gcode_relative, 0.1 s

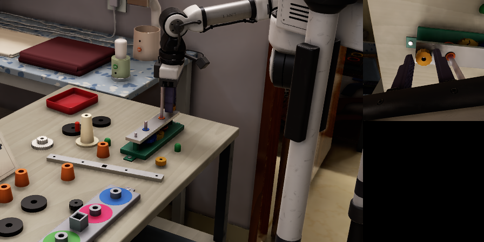R 635 -30 70, 0 1 -100, -59 81 0, 34. Base. Camera -397 1015 716, 62 -66 -43, -71 -70 4

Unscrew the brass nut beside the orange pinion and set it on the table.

G91 G1 X0.2 Y0.8 Z-0.1 A0.0 B0.0 C-12.2 S33.8
